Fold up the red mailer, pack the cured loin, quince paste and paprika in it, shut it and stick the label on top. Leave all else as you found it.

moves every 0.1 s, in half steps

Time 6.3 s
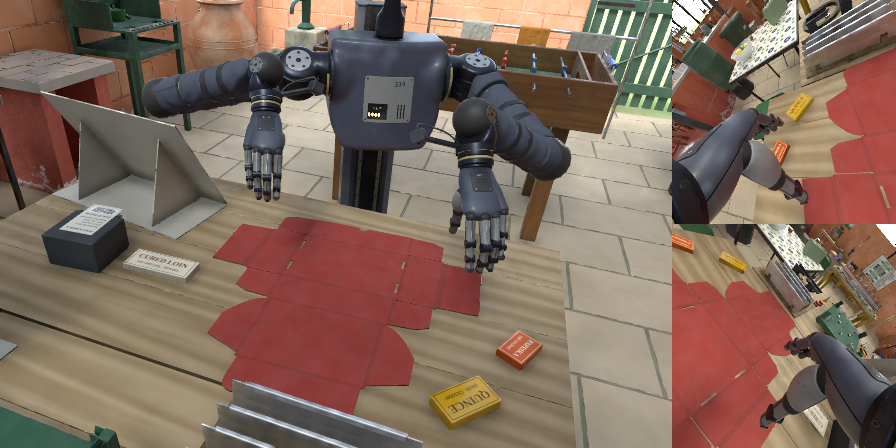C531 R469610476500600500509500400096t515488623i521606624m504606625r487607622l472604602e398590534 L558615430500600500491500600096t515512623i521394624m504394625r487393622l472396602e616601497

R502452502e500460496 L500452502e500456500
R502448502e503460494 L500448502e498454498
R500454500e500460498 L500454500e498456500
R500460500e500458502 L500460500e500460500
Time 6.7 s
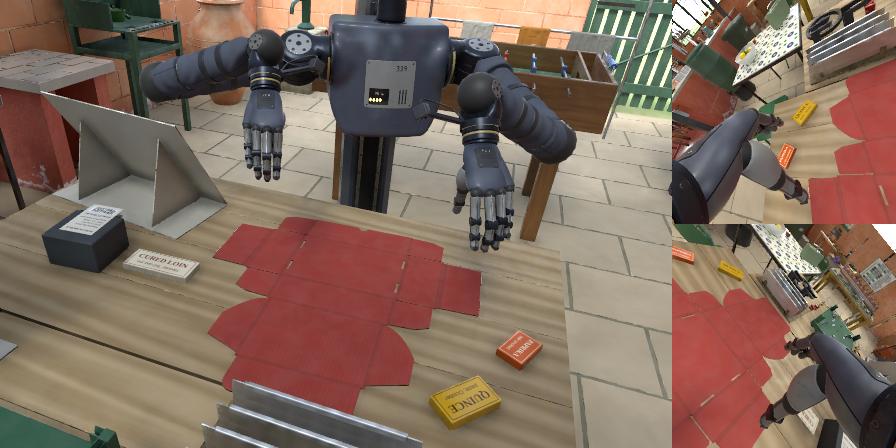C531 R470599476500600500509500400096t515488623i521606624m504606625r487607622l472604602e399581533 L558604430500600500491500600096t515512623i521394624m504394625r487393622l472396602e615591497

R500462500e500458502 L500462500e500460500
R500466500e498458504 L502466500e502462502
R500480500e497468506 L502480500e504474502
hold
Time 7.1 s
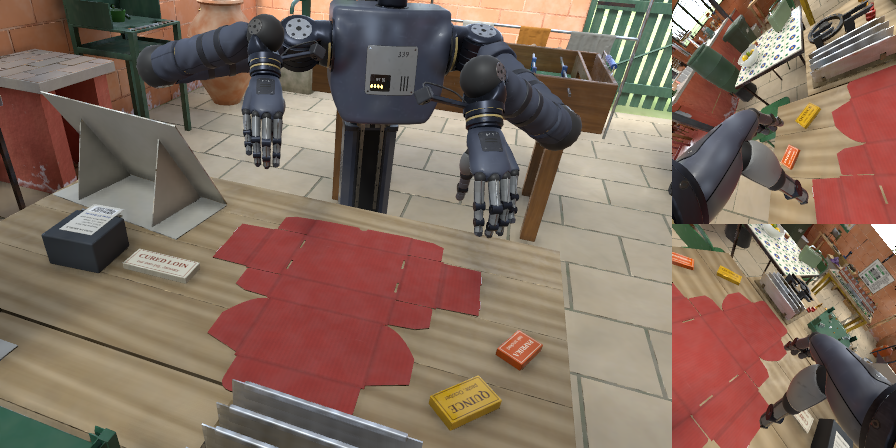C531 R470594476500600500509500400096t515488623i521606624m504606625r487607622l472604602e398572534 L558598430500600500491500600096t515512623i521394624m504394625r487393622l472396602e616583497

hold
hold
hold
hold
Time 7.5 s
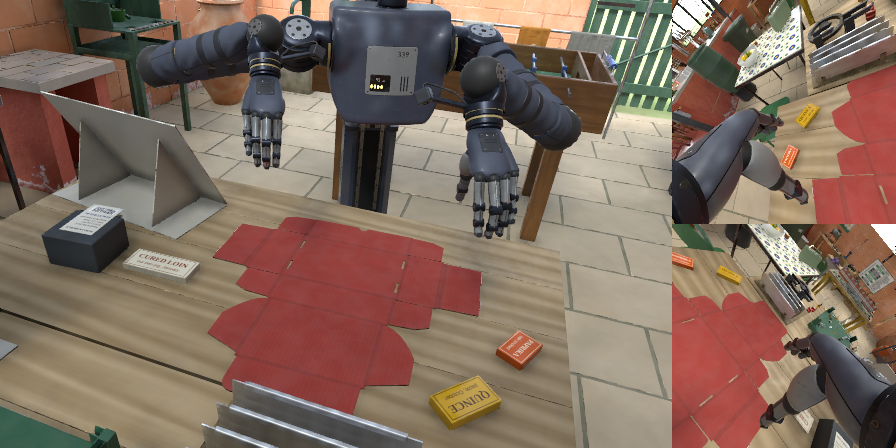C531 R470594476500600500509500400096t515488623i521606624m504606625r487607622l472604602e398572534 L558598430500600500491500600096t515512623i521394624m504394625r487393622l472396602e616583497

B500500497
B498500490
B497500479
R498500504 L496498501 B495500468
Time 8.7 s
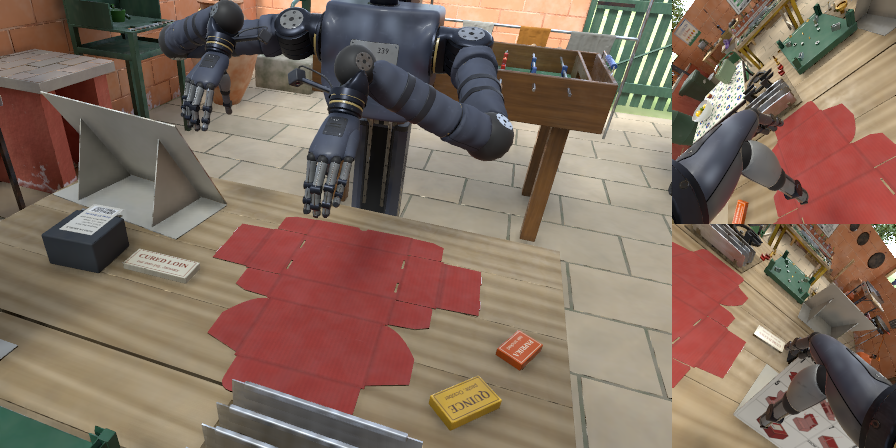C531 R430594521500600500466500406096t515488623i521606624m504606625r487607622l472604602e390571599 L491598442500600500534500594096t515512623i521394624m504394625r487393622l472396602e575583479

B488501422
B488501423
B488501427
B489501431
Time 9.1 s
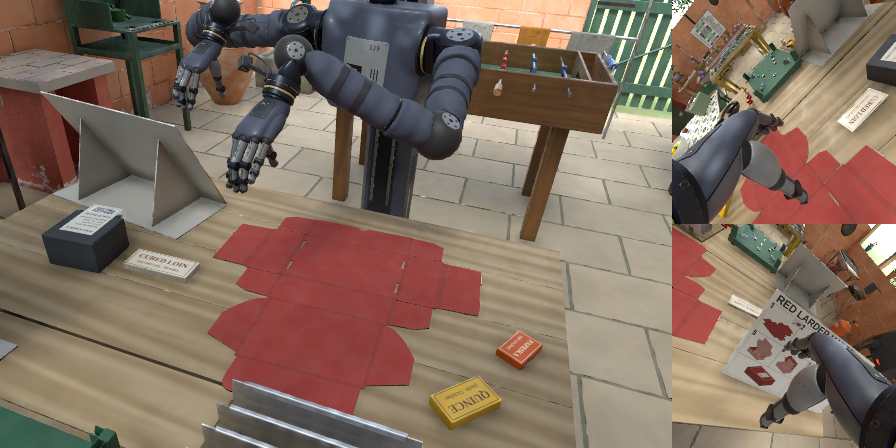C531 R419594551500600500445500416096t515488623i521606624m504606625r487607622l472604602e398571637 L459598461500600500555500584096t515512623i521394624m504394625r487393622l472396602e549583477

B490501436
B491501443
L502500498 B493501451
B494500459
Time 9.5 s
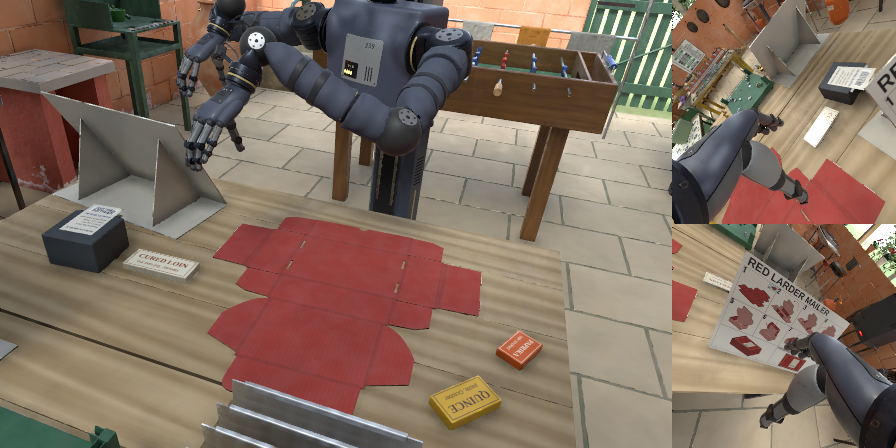C531 R415594574500600500432500427096t515488623i521606624m504606625r487607622l472604602e410571664 L439598478500600500568500573096t515512623i521394624m504394625r487393622l472396602e530583479

B495500468
R500500496 B497500478
L502500496 B498500488
R500500496 B497500500
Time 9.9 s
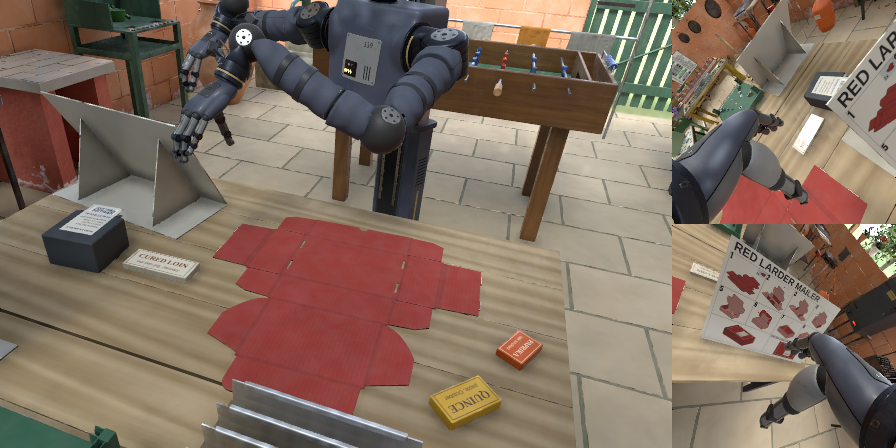C531 R414594582500600500428500431096t515488623i521606624m504606625r487607622l472604602e415572674 L434598484500600500572500569096t515512623i521394624m504394625r487393622l472396602e522583481

B492500514
B483500530
L508498501 B473499545
R508496501 B466498558
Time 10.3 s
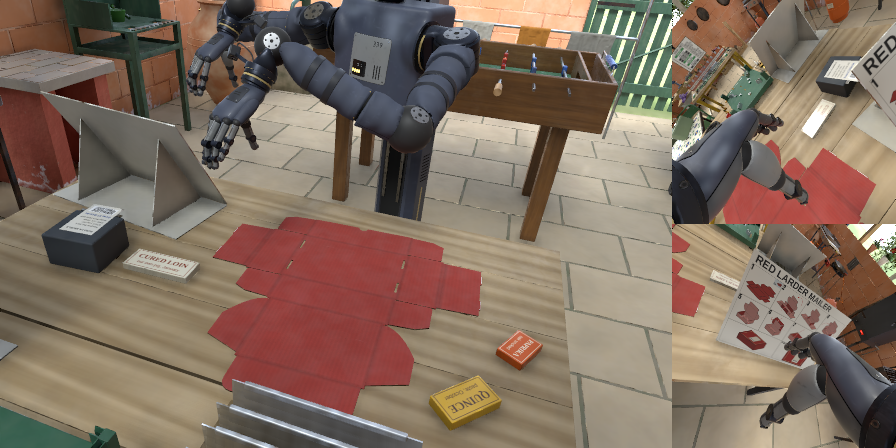C531 R421594577500600500433500425096t515488623i521606624m504606625r487607622l472604602e415572669 L448599481501600500567500575096t515512623i521394624m504394625r487393622l472396602e537583485

L508496501 B462498565
B459497568
R498500500 L500500500 B458497570
B459497568
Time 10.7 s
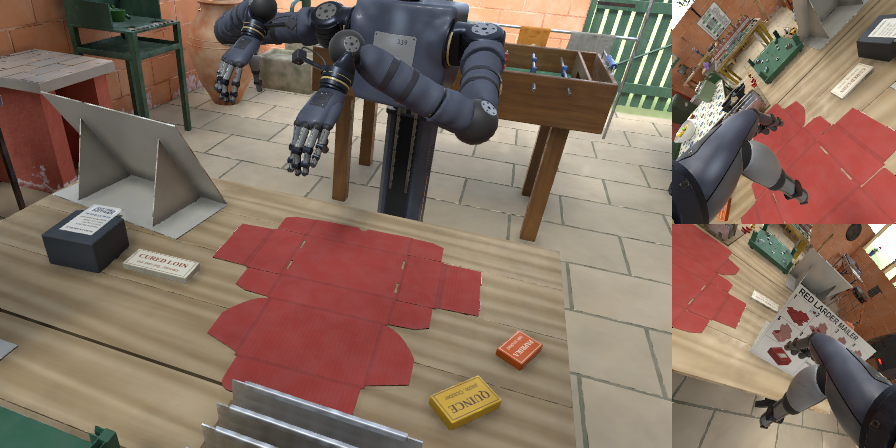C531 R441594566500600500450500413096t515488623i521606624m504606625r487607622l472604602e415572655 L487598479500600500549500587096t515512623i521394624m504394625r487393622l472396602e574583501

L500498502 B462498561
B467498551
B475499540
R496502500 L494502499 B484499526
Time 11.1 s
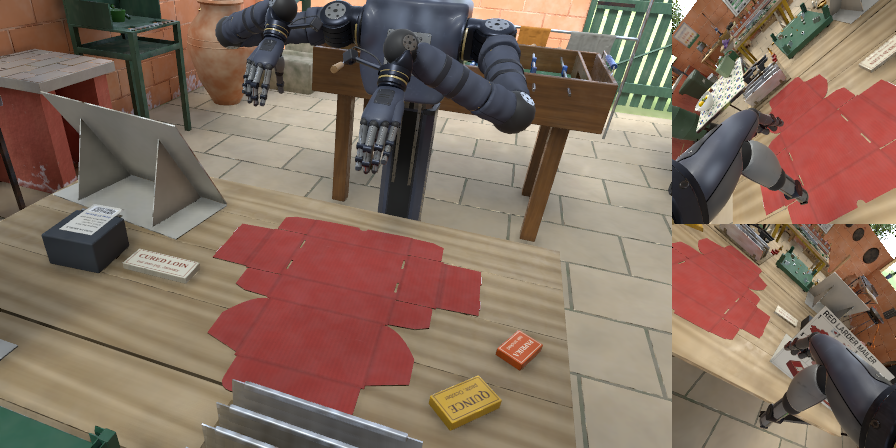C531 R459593563500600500466500406096t515488623i521606624m504606625r487607622l472604602e418572645 L520598484500600500534500594096t515512623i521394624m504394625r487393622l472396602e599583519

B493500511
R494502499 L494502497
R496502500
hold
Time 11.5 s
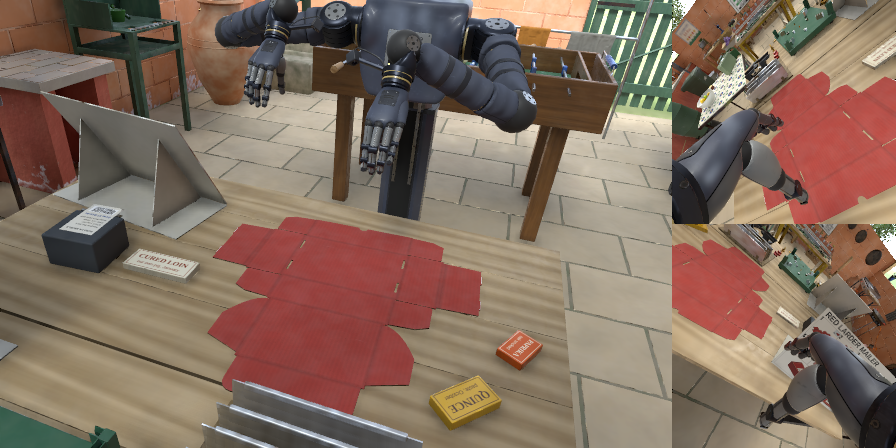C531 R459594562500600500467500406096t515488623i521606624m504606625r487607622l472604602e418572645 L520598484500600500533500594096t515512623i521394624m504394625r487393622l472396602e601583522

hold
hold
hold
hold
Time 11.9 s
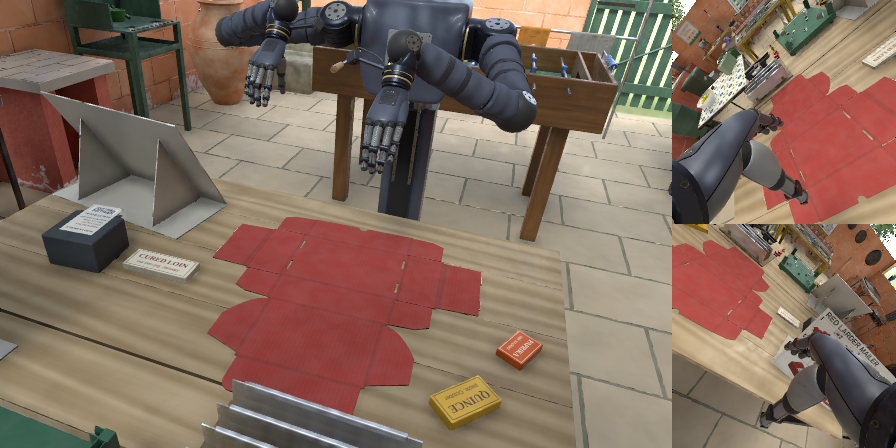C531 R459594562500600500467500406096t515488623i521606624m504606625r487607622l472604602e418572645 L521598484500600500533500594096t515512623i521394624m504394625r487393622l472396602e601583522

hold
R500500500
R500502496 L504502499
R496516463 L520514482
R491532424502498498500 L539530464502498498500
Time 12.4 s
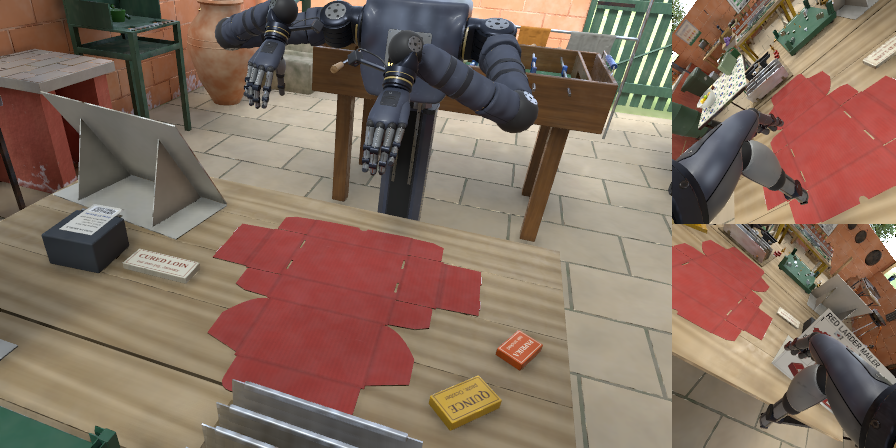C531 R459595559500600500467500406096t515488623i521606624m504606625r487607622l472604602e418574641 L522599483500600500533500594096t515512623i521394624m504394625r487393622l472396602e603584522

R490542402504498499500 L548540452504498499500
R490544400504498500500 L548540452504498500500
R492542404502498500500 L550536454504498500500
R489540406502498500500 L550534458502498498500
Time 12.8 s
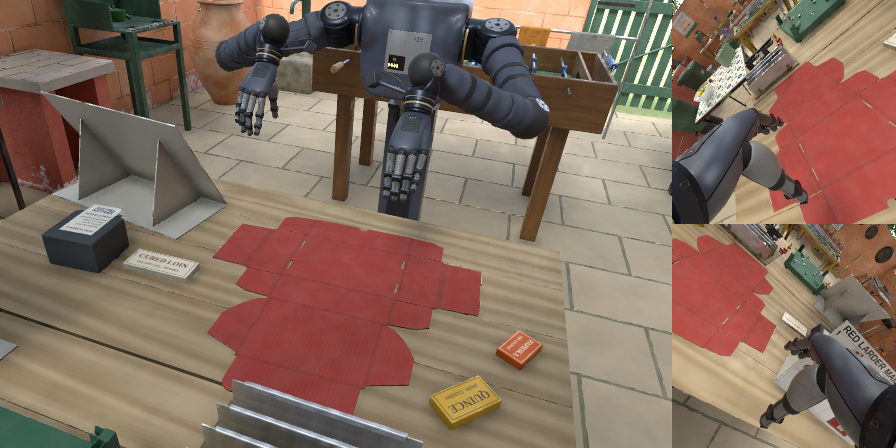C531 R457605538502600503469504405096t515488623i521606624m504606625r487607622l472604602e422585623 L533608473501600503531497595096t515512623i521394624m504394625r487393622l472396602e611587523

R490542404 L550536458502498498500
R490542402502500500500 L548538456
R488542402502498500500 L548538454504498500500
R490542402500498500500 L550536454
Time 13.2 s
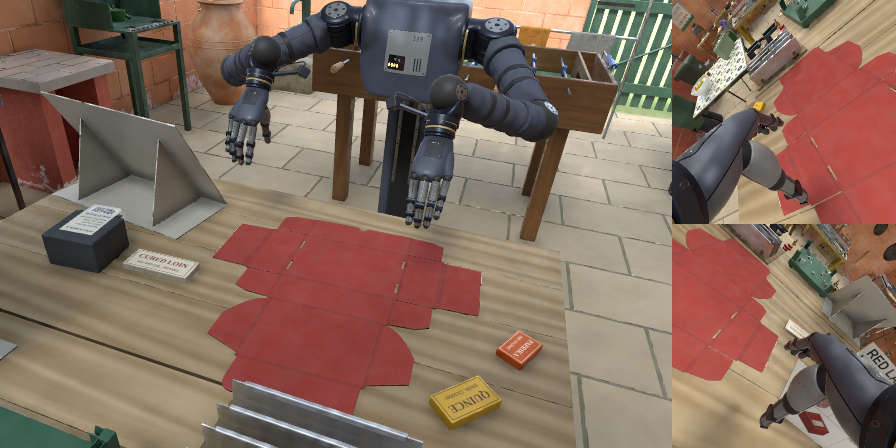C531 R454614517502600507470507405096t515488623i521606624m504606625r487607622l472604602e429591607 L544616463501600506530494595096t515512623i521394624m504394625r487393622l472396602e616589524

R490542404500498500500 L550536456502498498500
R488542404502498500500e541498432 L548536457502498498500e516498502
R488540404 L548536456502498498500
R488540404500500500500 L550538456502498498500
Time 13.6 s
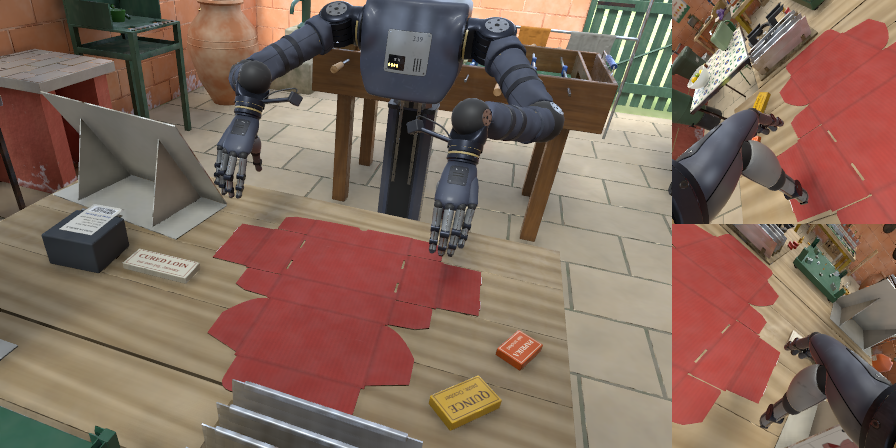C531 R452623495502600509472509405096t515488623i521606624m504606625r487607622l472604602e439591591 L555624453503600508529492595096t515512623i521394624m504394625r487393622l472396602e620590525

R489544412500500500500 L543540461502498500500
R491548424500498500500 L539544464502498500500
R492556447 L527552475
R494562467 L516560486
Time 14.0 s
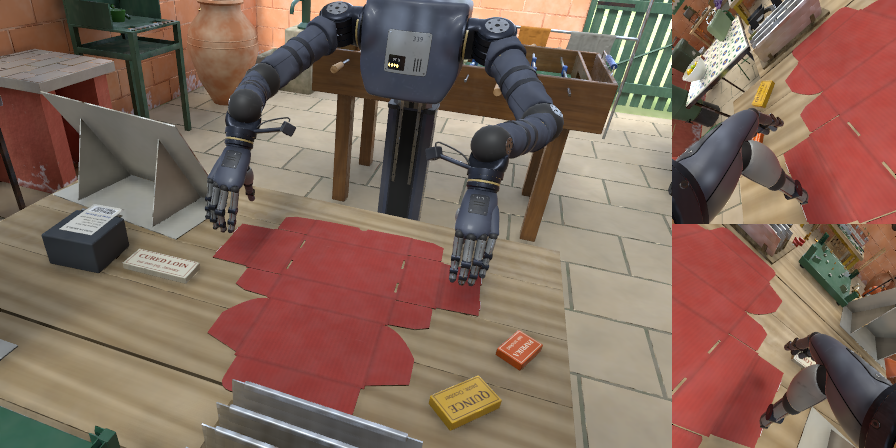C531 R450634479503599511473511404096t515488623i521606624m504606625r487607622l472604602e452590578 L563635445502599510528490596096t515512623i521394624m504394625r487393622l472396602e620591526

R496568485 L507566495
R497568496 L500566498
R498544500 L500544502
R500516500500500500500 L500516502
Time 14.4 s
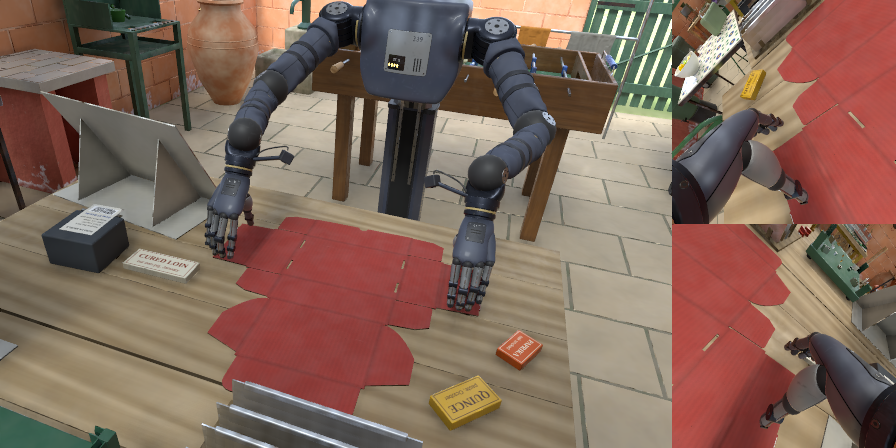C531 R450648477503599510473510404096t515488623i521606624m504606625r487607622l472604602e456593576 L564648445503599510528490596096t515512623i521394624m504394625r487393622l472396602e618596527

hold
L500498500
hold
hold
hold
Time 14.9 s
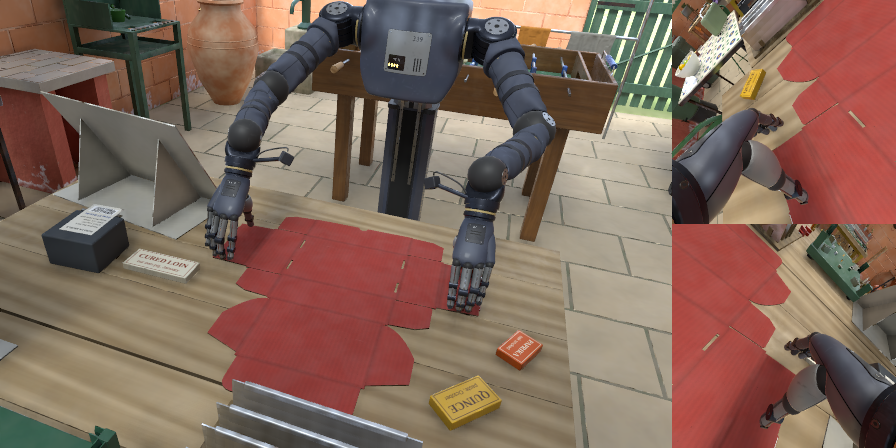C531 R450648477503599510473511404096t515488623i521606624m504606625r487607622l472604602e457593576 L564648444503599510528490596096t515512623i521394624m504394625r487393622l472396602e618596527

R500518502 L500518504
R499536506 L499536506
R501538506 L501538506
R501526506 L501526506
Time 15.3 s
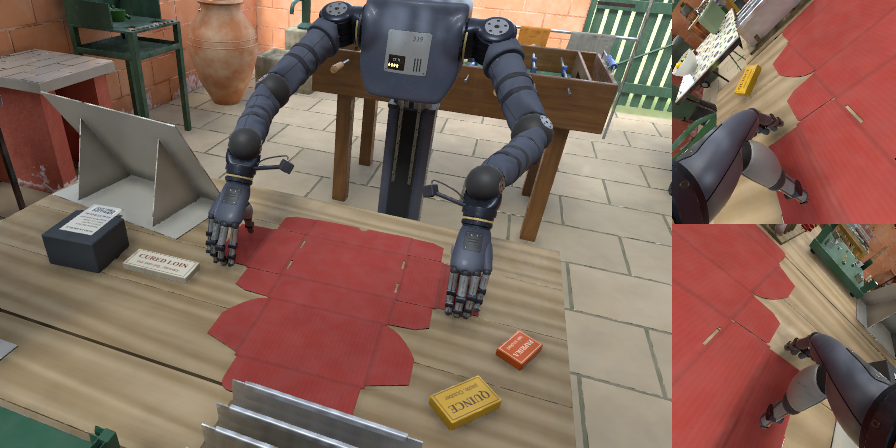C531 R450654478503599510473511404096t515488623i521606624m504606625r487607622l472604602e458596576 L564653445502599510528490596096t515512623i521394624m504394625r487393622l472396602e617599529

R504512513 L504514515
R507510525 L507508523
R508508531 L508506529e531504508
R510508535m500496501e470514535 L510506531m500504501
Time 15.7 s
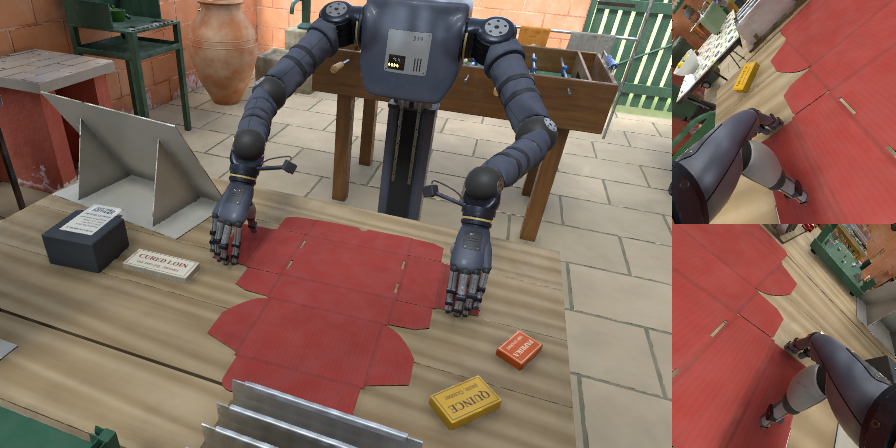C531 R451654482502600509473509404096t515488623i521606624m504610624r487607622l472604602e454599581 L565654449502600508528491596096t515512623i521394624m504390624r487393622l472396602e622600530

R513506544504502499500m500495501 L513506538504500499500m500505501
R516506552m500494502 L517506544
R519506557504502499500m500494502 L518506551504502499500m500506502
R519508561m500494502 L519506555
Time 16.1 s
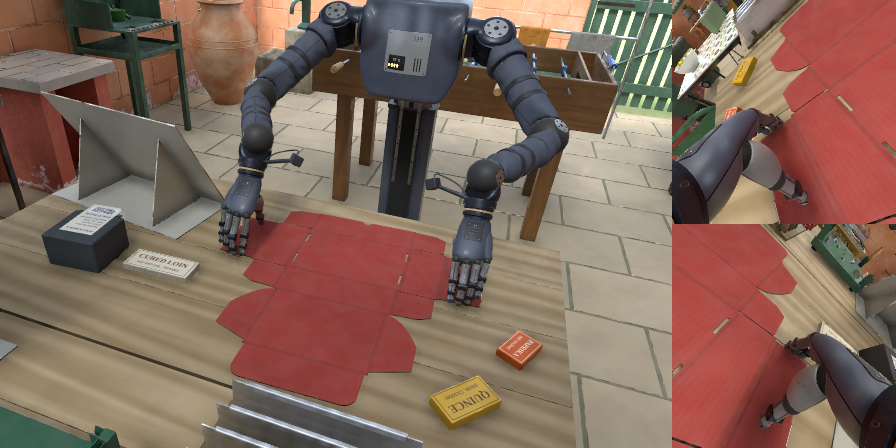C531 R454654492502600508472509404096t515488623i521607624m504609625r487607622l472604602e447603591 L568654458503600508528491595096t515512623i521393624m504392625r487393622l472396602e631602534

R520508565504502499500 L521506559
R521508571504502499500i500499500m501494501 L521508561504502499500i500501500m500506501
R523508573504502499500m501494501 L522508563
R523508573i500499500m500494501e474504551 L522508565504502499500i500501500m500506501
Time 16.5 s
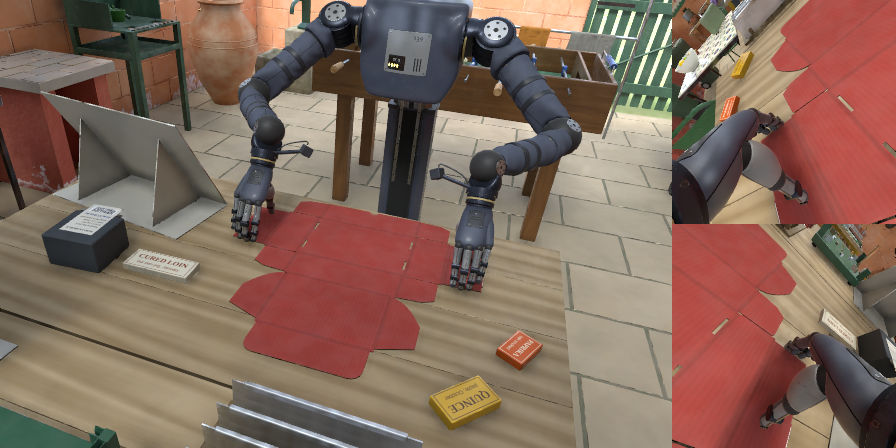C531 R459654506502600508470508405096t515488623i521606624m504607625r487607622l472604602e440606603 L572654471503600508529492595096t515512623i521394624m504393625r487393622l472396602e642603540

R523508571504502499500m500494501 L522508563
R524508569 L522506563504502499500i500501501
R522506567506502499500 L521506561m500506501
R520506565 L519506557506502499500i500500501
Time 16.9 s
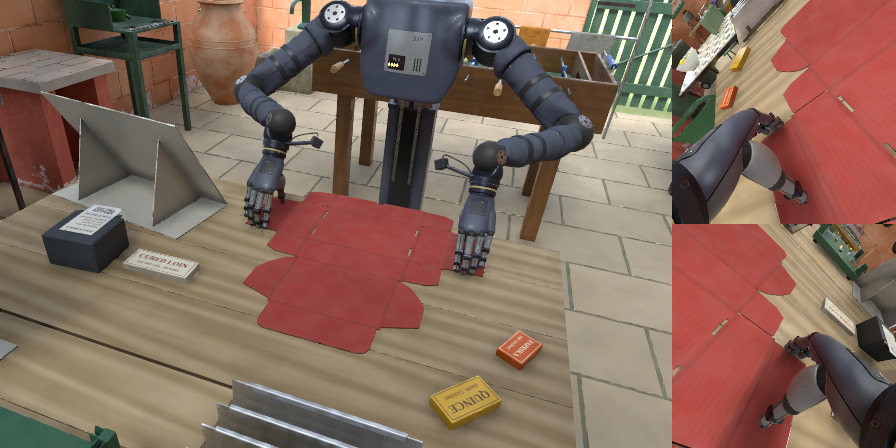C531 R464654520502600508469508405096t515488623i521605624m504606625r487607622l472604602e436607613 L576654484503600507531492595096t515512623i521395624m504394625r487393622l472396602e651603546

R519508559504502499500i500501500 L518506553
R517508555m500496501 L516508546e530486516
R514508548 L515508540504502499500m501504501
R513506538 L512508534
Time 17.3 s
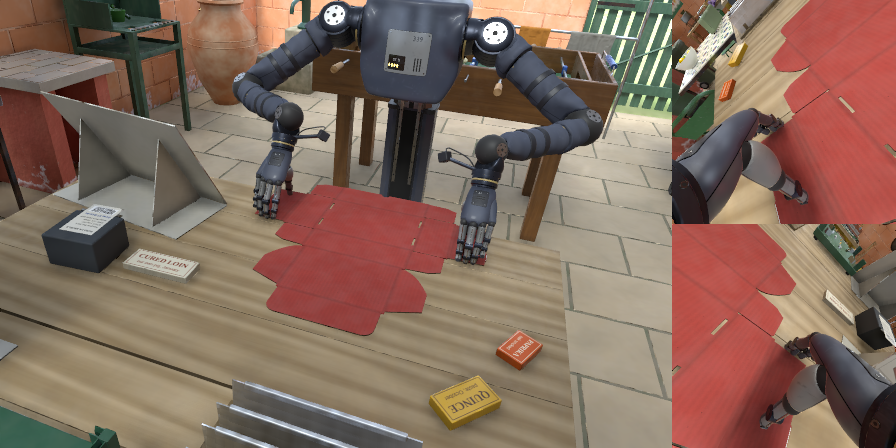C531 R467654532502600507468508406096t515488623i521606624m504606625r487607622l472604602e433607622 L580654493503600508532492594096t515512623i521395625m504395625r487393622l472396602e658600550

R509506523m499496501 L507508521
R503504508 L503504508i500499499m500503501
R498486498 L500486500
R497470494504502499500m500497501 L499470496
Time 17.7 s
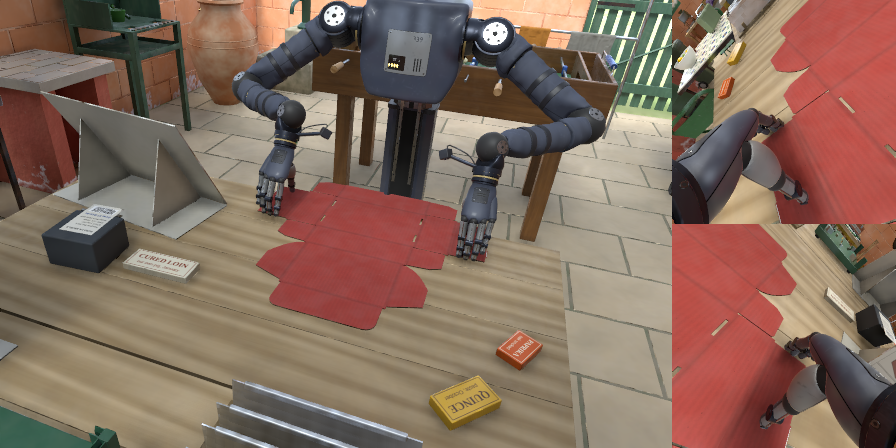C531 R468653534503600509468509406096t515488623i521606624m504603626r487607622l472604602e433607623 L580653496503600509532490594096t515512623i521397625m504396626r487393622l472396602e659599551

R499472496m500501500 L499474494m500499500
Rm500504499 L500488498m500497500
R500498500 Lm500497499
L500500500
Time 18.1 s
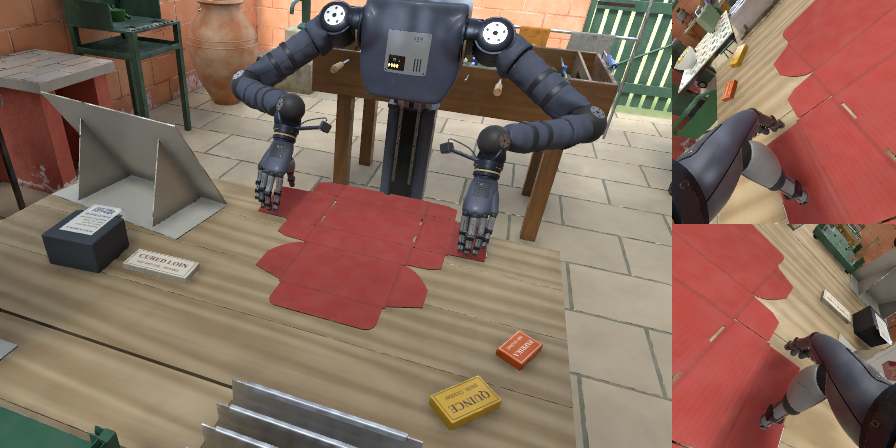C531 R468650534503599510467510406096t515488623i521606624m504606625r487607622l472604602e432606621 L580650495504599510532489594096t515512623i521398625m504395626r487393622l472396602e659598550

hold
Lt517491502i501491497m500496500
Lt548461497i502481491m500486497r499492498l499498499
Lt560431480i504466480m500470490r498479491l496494496
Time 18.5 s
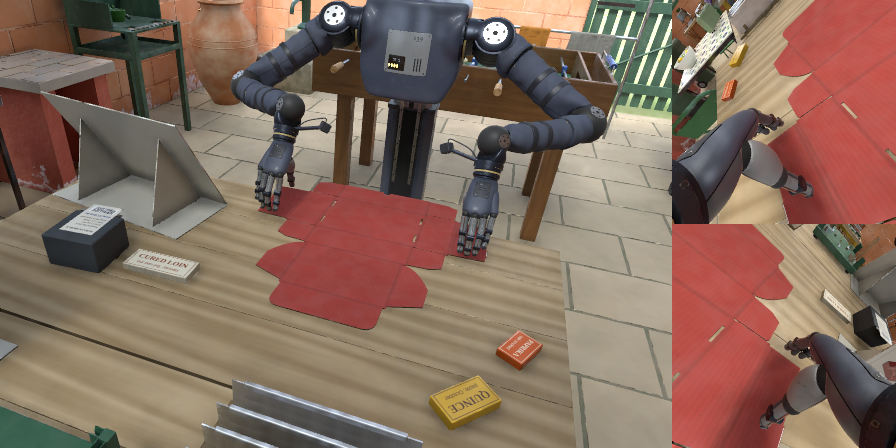C531 R468650533503599510468510406096t515488623i521606624m504606625r487607622l472604602e432606621 L580650495504599510532489594096t534502625i522391623m504389625r487392621l472395602e659598550

Lt539411460i505468477m500461481r496474486l492488490
Lt497417454i504477481m500472484r496473481l490486487
Lt478447469i502490490m500486490r497483486l492487486
Lt484480489m500493494r499494495l496493493
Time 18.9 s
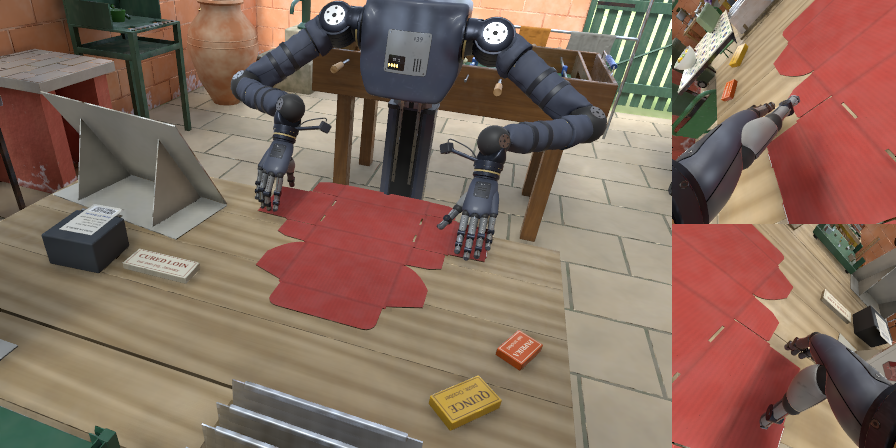C531 R468650533503599510468510406096t515488623i521606624m504606625r487607622l472604602e432606621 L580650495504599510532489594031t567404578i526362604m504352607r483360603l463383592e659598550

Lt492497501i501498498m500504504r500502502
Lt495507510i502508507m500547521r501526516l500506505
Lt488513515i503521515m501597504r505578512l505544517
Lt479519515m501600456r507599472l514577496
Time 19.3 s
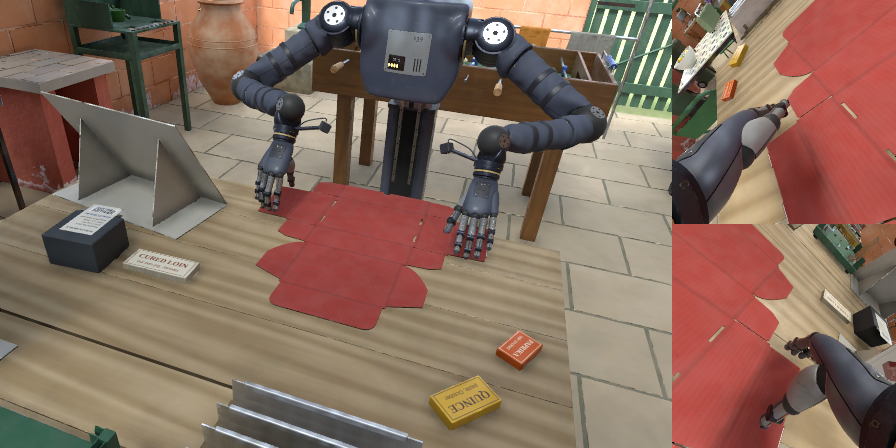C531 R468650533503599510468510406096t515488623i521606624m504606625r487607622l472604602e432606621 L580650495504599510532489594005t555405586i528372612m505398626r485390619l462392598e659598550

Lt479516509i501515509m501562438r506573441l516573462
Lt484508502l519536450
Lt493504500i500502500l507506470
Lt498503502m500499496l499500490
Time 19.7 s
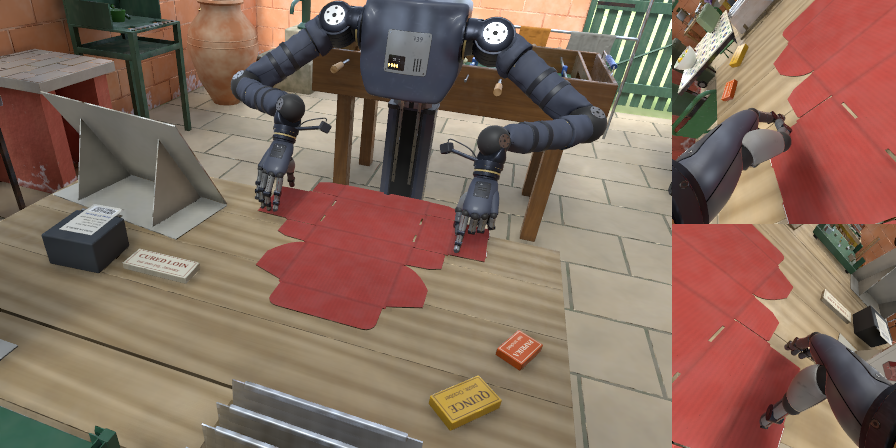C531 R468650533503599510468510406096t515488623i521606624m504606625r487607622l472604602e432606621 L580650495504599510532489594000t533420594i528390622m506460565r491463561l479463558e659598550

R504500500500498500500 L500500496498502502500t500502502i500500499r500500498l500500497
R532494502496496501500e505502491 L507496477489510507500t500502500i501500499l500499497
R562490502492492501500 L514492455480520512500i501497498
R576488501492490503500 L517490446476524513500t500500499i501496498
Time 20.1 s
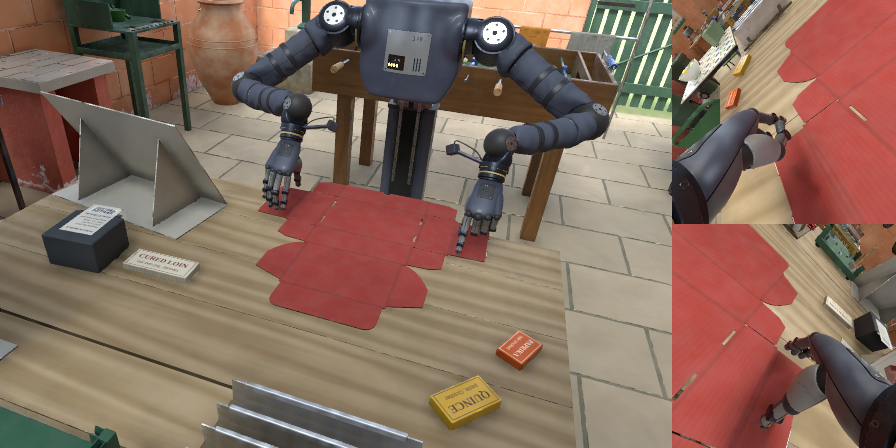C531 R475649533503600507471507405096t515488623i521606624m504606625r487607622l472604602e434607620 L581649490500600502540498592000t533422594i528394624m506459564r491463559l478462555e662596551

R578488502492492503500 L517490446476524513500i500496498
R574488501492492501500 L515490445476524515500
R574488503492490501500 L513492445476524515500
R576490501492490503500 L512494449478526513500
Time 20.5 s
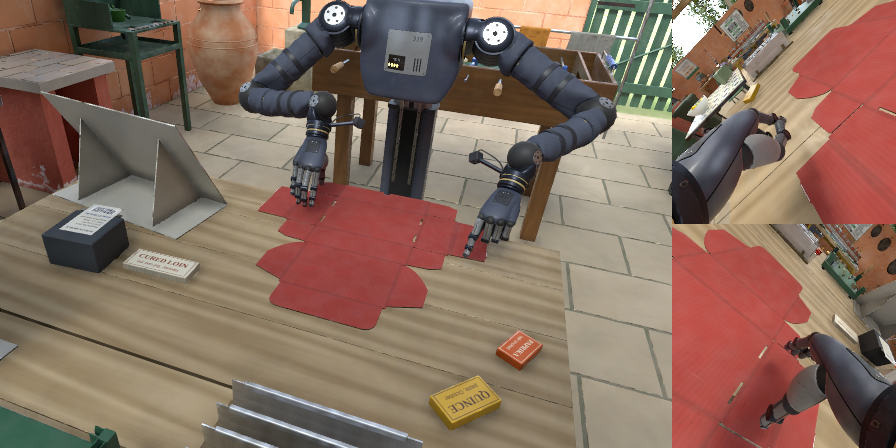C531 R492646534500600500477500403096t515488623i521606624m504606625r487607622l472604602e440612614 L584647477488598485555519581000t533422594i528394624m506459564r491463559l478462555e665593553

R575494499492492503500e535520464 L508498453480526514500
R573500497494494501500 L501504460482522514500
R569504494494494501500 L496508467484520514500
R563508494494496501500 L491510473488520513500e485506488
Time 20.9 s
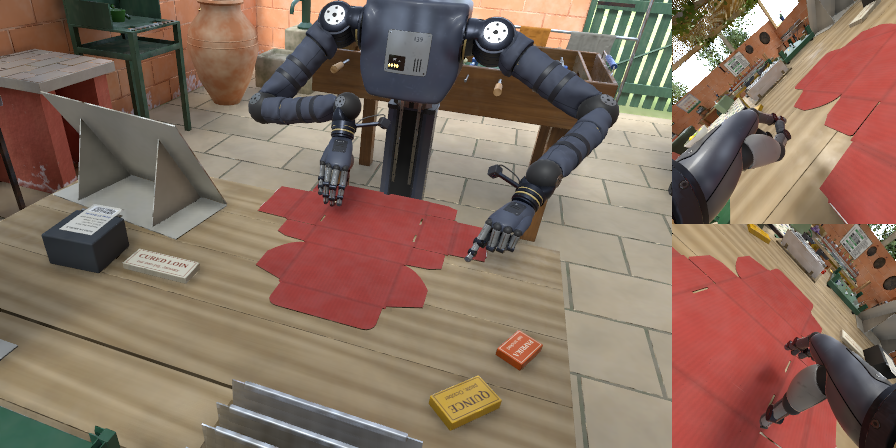C531 R508646533499600495482495402096t515488623i521606624m504606625r487607622l472604602e449617606 L584648467474594476566535567000t533422594i528394624m506459564r491463559l478462555e665591551

R559508493494496499500 L489510476489518511500e479530493
R559510493496496500500 L486514480491520511500e471552503
R565510492496496501500 L485516476490522513500e457572507
R574510491494496501500 L483516474488524515500e443576503
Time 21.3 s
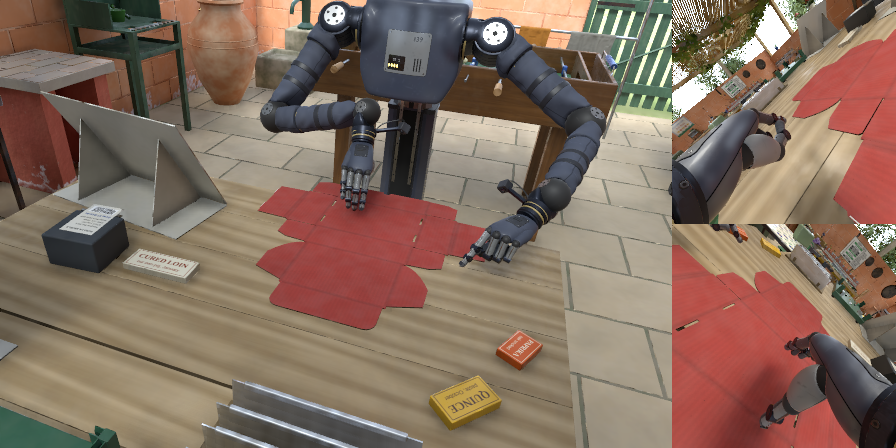C531 R522648531498600491485491402096t515488623i521606624m504606625r487607622l472604602e458622600 L581650462462589474571546554000t533422594i528394624m506459564r491463559l478462555e658601551

R578512489492496501500 L483518474488524515500
R574516491492496501500 L483516476488524513500
R545522497492496503500 L488510486491516507500
R516526504487498504500 L495504495
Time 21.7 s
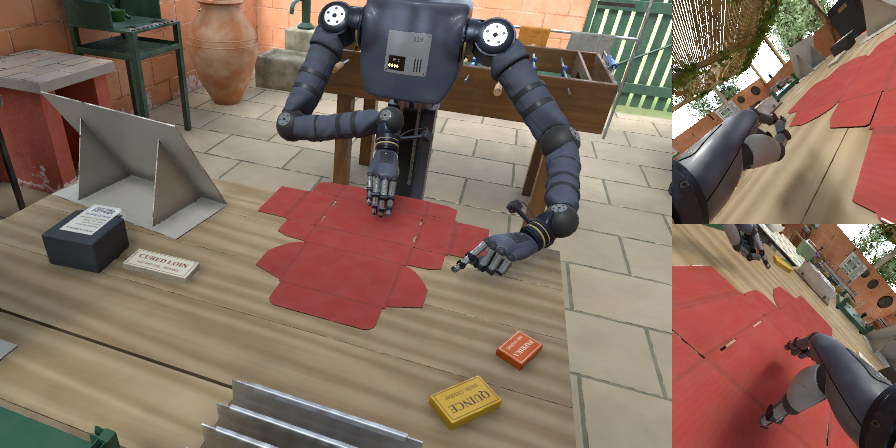C531 R536651529498599486488486402096t515488623i521606624m504606625r487607622l472604602e469626596 L577653457451583475574555539000t533422594i528394624m506459564r491463559l478462555e645611549

R503520508479500507500e496506518 L492502499498504502500
R501512510471500508500e494506517 L486504498498506504500
R501510510469500510500 L486506496500508504500
R501508510468500512500 L485508494500510504500
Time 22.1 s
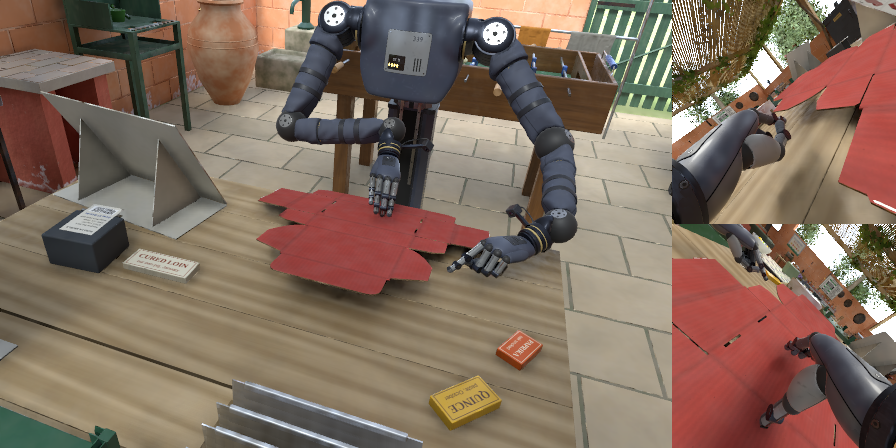C531 R536654530492595469490468406096t515488623i521606624m504606625r487607622l472604602e469627600 L575654457448582475574558535000t533422594i528394624m506459564r491463559l478462555e641612547

R503508508466500512500 L485506494498510504500
R503508508468500512500 L480506498498508504500
R499506506 L459504503498506502500
R498504502 L435504508500504500500
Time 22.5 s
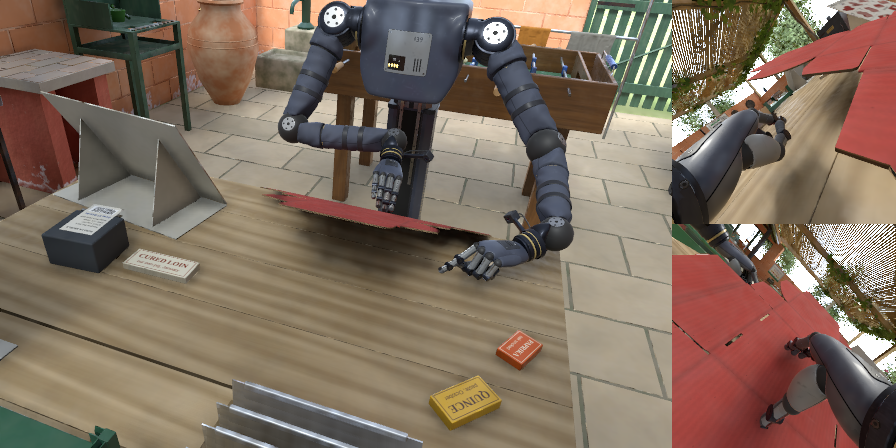C531 R537655531484584449494447415096t515487623i521606624m504606625r487607622l472604602e469630604 L569655456444580478574561528000t533422594i528394624m506459564r491463559l478462555e635613544

R496504498500502500500 L424502509500502502500
R496504498502502500500 L424500509500502502500
R498502498 L424502509
R499502496504500499500 L429502507498504504500e463502489
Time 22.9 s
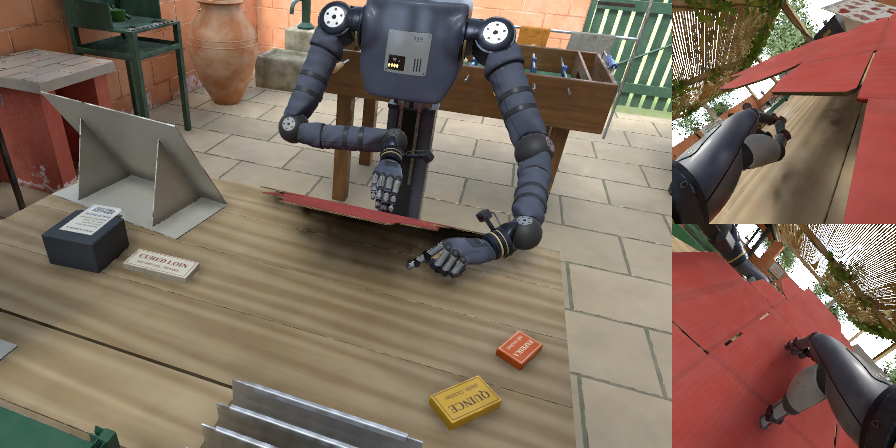C531 R537655531483585450493448415096t515487623i521606624m504606625r487607622l472604602e470630604 L552656458442579479574561527000t533422594i528394624m506459564r491463559l478462555e627616543

R497502494515500496500 L453496504494510513500e457502487
R495504491523500493500m501500500e498490484 L482488498493516523500
R495504489529500492500 L496486498493518527500
R496504487533500490500 L500484502493516527500
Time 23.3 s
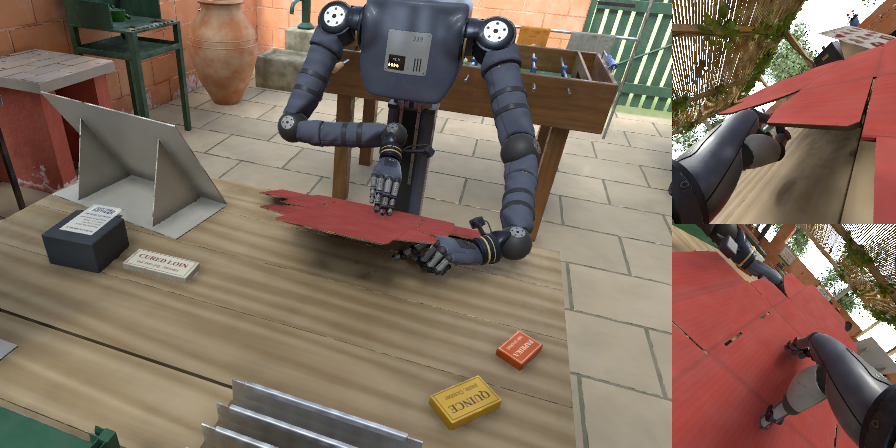C531 R537655530488592463490462408096t515487623i521606624m504606625r487607622l472604602e470628601 L546653459429568482567573516000t533422594i528394624m506459564r491463559l478462555e617615539

R496506487536500488500 L499482506496508520500i501496497
R495508489535500490500t500502501 L499482508499500512500i501495497
R497508494531500492500 L501490506i501495496
R497508494525500493500m501501501 Li501494496
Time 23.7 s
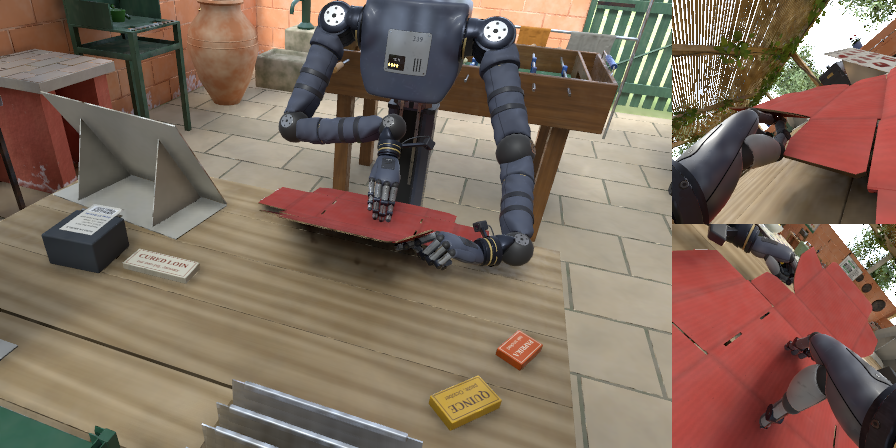C531 R536655529495599485488485402096t515488623i521606624m504606624r487607622l472604602e471627597 L545650461422560483559580513000t533422594i528394624m506459564r491463559l478462555e615616540

R497510494523498493500m501500502e500490486 Li501495495
R499512496525498493500e502490484 Li501496495
R499506496529500493500t500499500e508490481 Li501496496
R500502496531500494500 Li501496497
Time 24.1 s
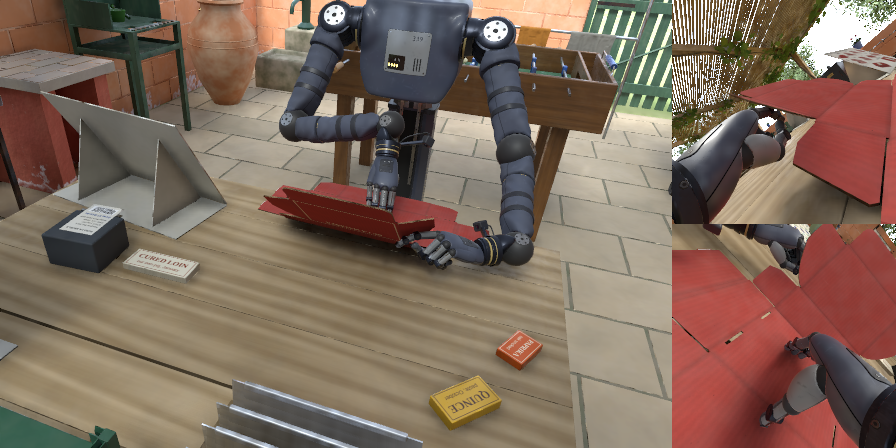C531 R536655528499600498487498401096t515489623i521606624m503607625r487607622l472604602e472624593 L545650461422560483559580513000t533422594i528391620m506459564r491463559l478462555e615615540

R500504498523498495500 Li501496497
R500510502514498498500m502499501 Li501498499
hold
Li501499501
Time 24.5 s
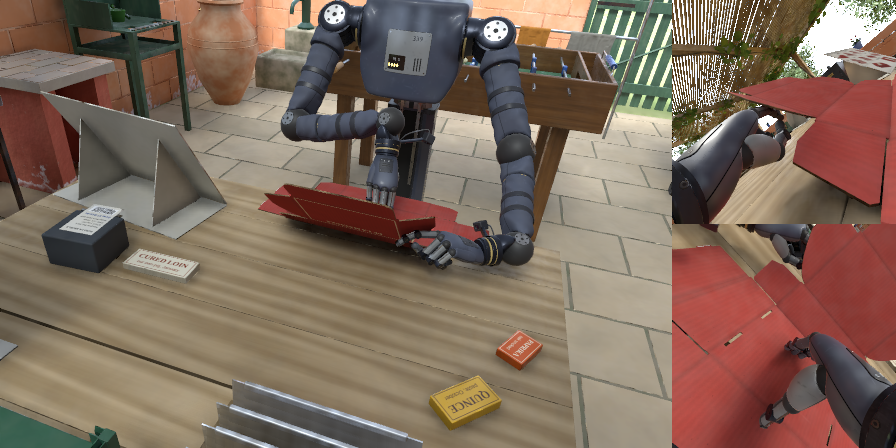C531 R536654528501600509487509401096t516488623i521606624m503607625r487607622l472604602e473623591 L545650461422560483559580513000t533422594i529388618m506459564r491463559l478462555e615615540

hold
Li501500501
Rm502498501 L500500502498502500500
L501490508498510500500i502500501
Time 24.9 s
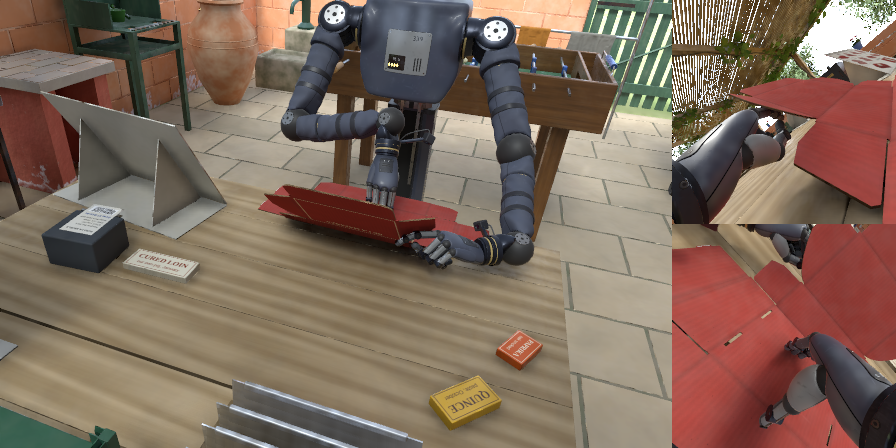C531 R536654528501600508487508401096t516488623i521606624m504607625r487607622l472604602e473623591 L545649461422560484559580512000t533422594i528388619m506459564r491463559l478462555e615615540

L502480516500518502500i502500501
Rm502498502 L502476520500520502500i502501501
L502476520498522502500i501501501
L503480523498522500500i501501501
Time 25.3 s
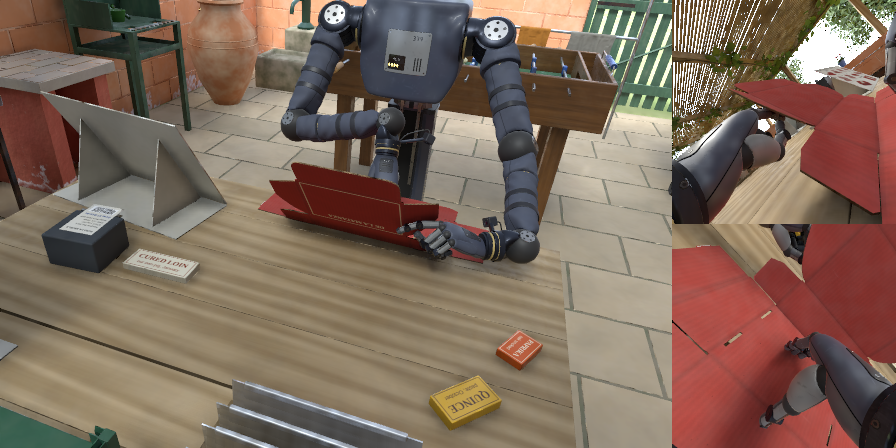C531 R536654528500600508487508401096t515488623i521606624m504607625r487607622l472604602e473623591 L546645465419559495558581504000t533422594i529390621m506459564r491463559l478462555e615612537

Rm503498502 L505482525500520498500
L509486525500520496500
Rm502498501 L511488526499522496500i501500500
Rm502497501 L511490528499522494500
